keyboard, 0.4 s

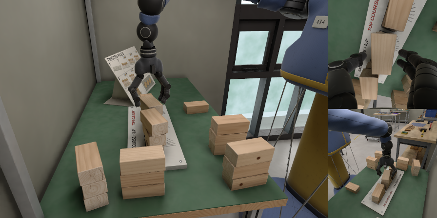R -56 329 781, 1 100 0, 91 -1 42, 85, tips 0 -54 177, 15 53 178, -15 53 178. Base. Camera 486, 0 43 90, 100 0 0

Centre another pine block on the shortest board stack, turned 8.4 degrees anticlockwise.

> d16 r37 w16 q6 j1
